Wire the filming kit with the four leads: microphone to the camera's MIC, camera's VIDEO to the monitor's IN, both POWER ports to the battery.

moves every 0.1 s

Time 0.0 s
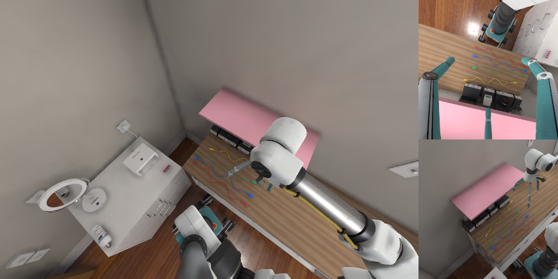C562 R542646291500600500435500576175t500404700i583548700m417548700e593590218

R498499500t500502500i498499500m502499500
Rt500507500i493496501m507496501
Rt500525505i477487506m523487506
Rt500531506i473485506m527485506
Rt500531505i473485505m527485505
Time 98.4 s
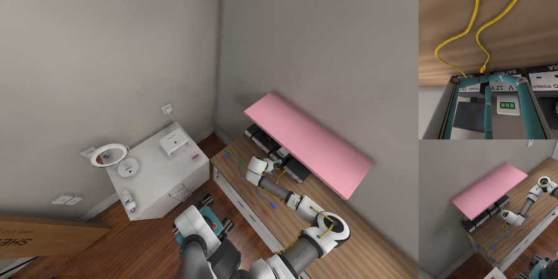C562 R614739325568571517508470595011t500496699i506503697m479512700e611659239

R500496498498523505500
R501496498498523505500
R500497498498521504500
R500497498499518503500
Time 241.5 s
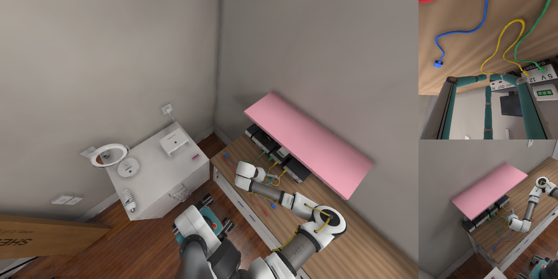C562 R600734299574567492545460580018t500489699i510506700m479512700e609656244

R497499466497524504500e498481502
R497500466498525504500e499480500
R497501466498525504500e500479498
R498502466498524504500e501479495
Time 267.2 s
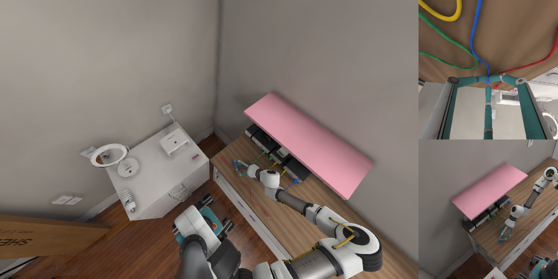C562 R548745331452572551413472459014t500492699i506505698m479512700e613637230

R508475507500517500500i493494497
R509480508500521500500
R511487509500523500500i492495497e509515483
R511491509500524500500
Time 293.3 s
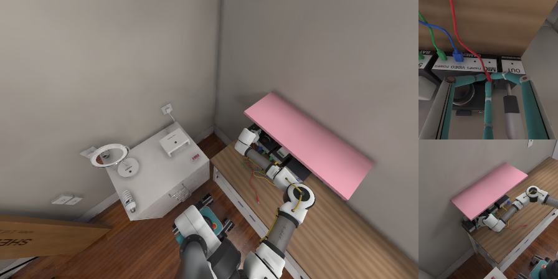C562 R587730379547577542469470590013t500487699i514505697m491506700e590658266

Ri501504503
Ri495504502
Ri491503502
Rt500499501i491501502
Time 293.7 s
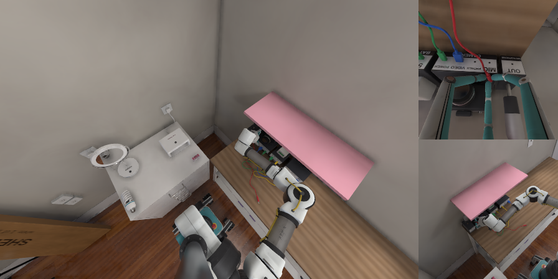C562 R587730378547577542469470590012t500488698i511509699m491506700e590659266

Ri498499501
Ri504497499
Rt500498501i511495498
Ri512493498
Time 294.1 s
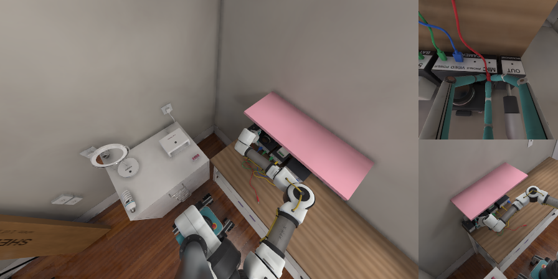C562 R587730379548577542469470590012t500487698i511507699m491506700e590659266

Ri511495498
Rt500499500i508497500
Rt500501499i505501503
Ri497503503
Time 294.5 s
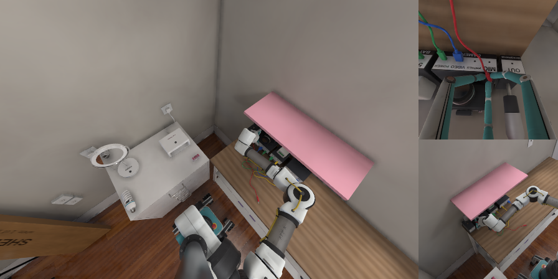C562 R587730379548577542469470590014t500486699i515504697m491506700e590658266

Ri491504502
Ri488506501
Ri490506501
Ri497503501
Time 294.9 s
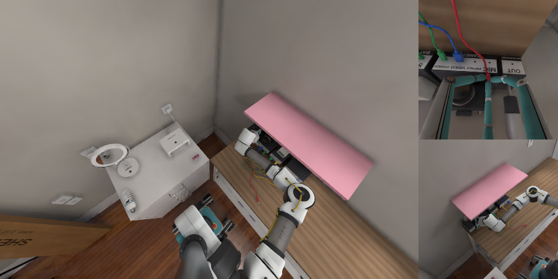C562 R587730378548577542469470590011t500487698i503511699m491506700e590659266

Rt500500501i505498500
Ri508496500
Rt500505502i498490498
Rt500505502i495492498
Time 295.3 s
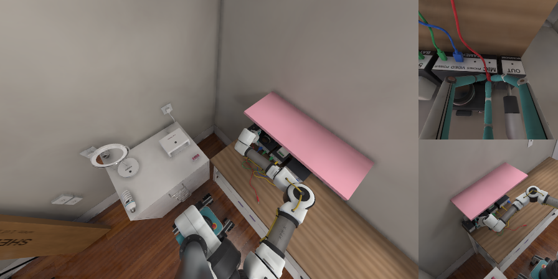C562 R587730379548577542469470590010t500488699i508508699m491506700e590658266

Rt500505502i492489497
Rt500508500i492486496
Rt500512497i493484495
Rt500517494i492482494
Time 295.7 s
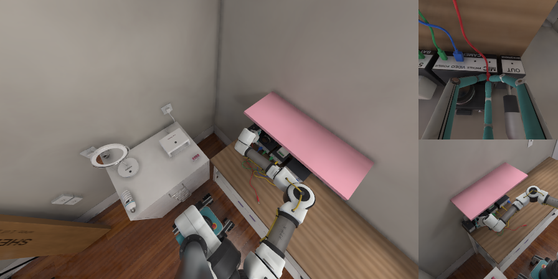C562 R587730379548577542469470590007t500490702i506506700m491506700e591658266

Rt500516494
hold
Rt500516494
hold
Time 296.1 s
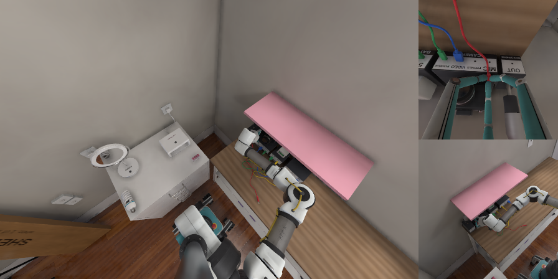C562 R587730379548577542469470590006t500492701i506507700m491506700e590658266

hold
hold
Rt500506497i494492497m504498500
Rt500507496i492487495
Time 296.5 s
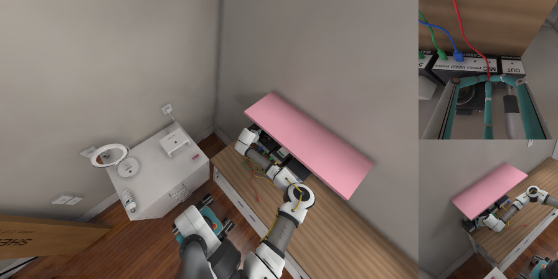C562 R587730379548577542469470590006t500492700i506507700m491505700e590658266

Rt500508496i491484494m503498500
Rt500512495i492482494
Rt500516494m502498500
Ri492482494m503498500
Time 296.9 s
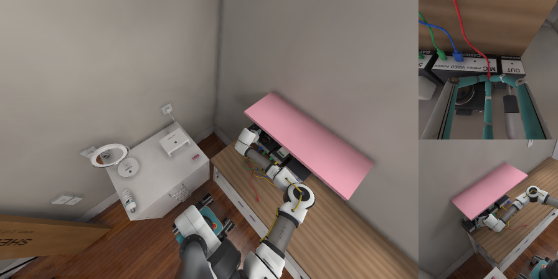C562 R587730379548577542469470590004t500492699i506507700m493504700e590658266

hold
hold
hold
Rt500491500i505503500m500499498
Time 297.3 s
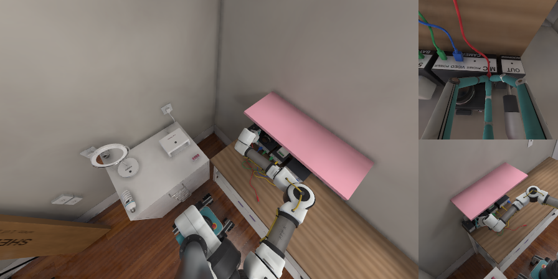C562 R587730379548577542468470590002t500495698i507507700m494504700e590658266

Rt500493499i508505500m501498498
Rt500493499
Rt500490501i506503501
Rt500494501i500499500m502498500
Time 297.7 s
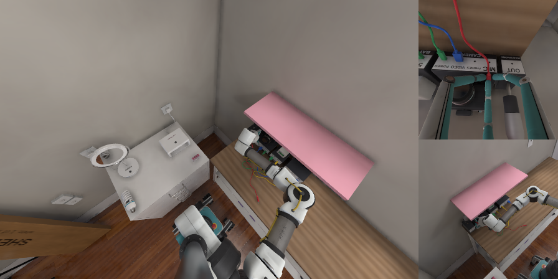C562 R587730379548577542469470590014t500485698i513511700m494503699e590658266

Rt500497502i497497501m502498501
Rt500500502i495495501m503499501
Rt500500503i496497500m503499501
Ri499500499m503499500
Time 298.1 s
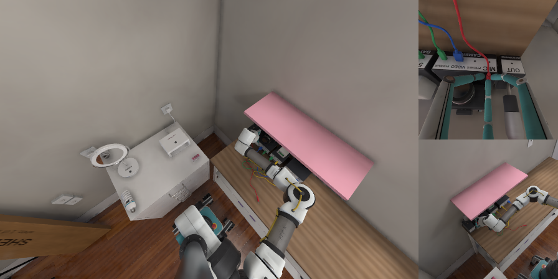C562 R587730379548577542468470590011t500484700i510508701m494503700e591658266

Ri501502499m503499499
Rt500498500i502503499m503500498
Rt500497498i501501500m502500497
Rt500495497m500500497
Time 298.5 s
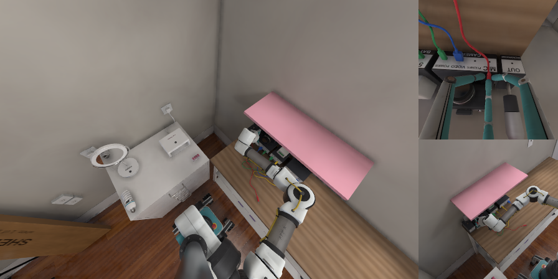C562 R587730379548577542469470590012t500484700i511510700m496504699e590658266

Rm499499498
R498501499t500498500m497500501
R496500498t500502501m499498501
R495500498t500503501m501499501
